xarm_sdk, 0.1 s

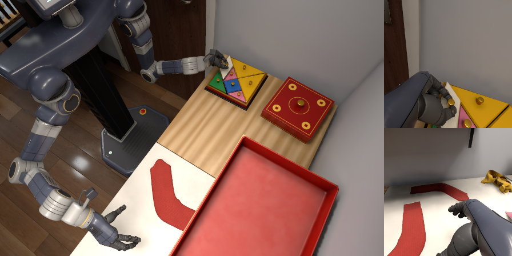R 500 -421 930, 28 50 -82, 87 -50 0, 96, tips 15 -12 123, 21 106 124, 4 106 125, -13 107 122, -28 104 102. L 429 389 847, 64 37 -67, 50 -87 0, 2, tips 16 -34 124, 16 -59 126, 7 -44 68, -10 -42 60, -22 -40 54. Base. Camera 744 -362 1806, -26 35 -90, 85 53 -4
right.set_servo_cartesian([500.0, -421.4, 930.2, -179.8, -34.9, 59.8])
right.set_gripper_position(850)
right.move_thumb(15.0, -12.0, 123.1)
right.move_index(21.1, 105.6, 124.2)
right.move_middle(4.0, 106.3, 125.3)
right.move_ring(-12.5, 106.7, 121.6)
right.move_little(-28.1, 104.4, 102.2)
left.set_servo_cartesian([429.3, 388.6, 846.8, 179.8, -47.9, 30.1])
left.set_gripper_position(21)
left.move_thumb(15.6, -34.1, 124.3)
left.move_index(16.0, -59.1, 125.6)
left.move_middle(6.6, -43.7, 67.7)
left.move_ring(-9.7, -41.7, 59.7)
left.move_little(-21.7, -40.5, 54.1)
base.move(0.0, 0.0, 0.0)

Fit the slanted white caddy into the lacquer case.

right.set_servo_cartesian([499.9, -421.5, 930.2, -179.9, -34.9, 59.9])
left.set_servo_cartesian([429.1, 387.9, 837.6, 179.7, -47.9, 30.2])
left.set_gripper_position(0)
left.move_thumb(16.6, -39.0, 123.0)
left.move_index(16.3, -54.4, 123.8)
left.move_middle(6.5, -43.6, 68.3)
left.move_ring(-9.8, -41.9, 59.6)
left.move_little(-21.1, -40.4, 54.9)
base.move(-0.2, 0.0, 0.0)
